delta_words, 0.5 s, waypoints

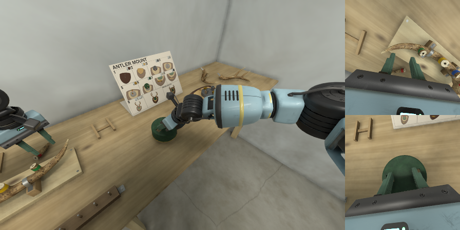R -39 415 400, -50 77 40, 63 1 78, 50. L -457 373 250, 0 100 1, -45 1 -89, 40. Base. Head 0 42. Camera 1366, 0 67 74, 100 0 0

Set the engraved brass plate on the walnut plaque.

R right 0 ccw 1 close 12 L left 127 down 17 near 22 ccw 26 open 1 B500500500
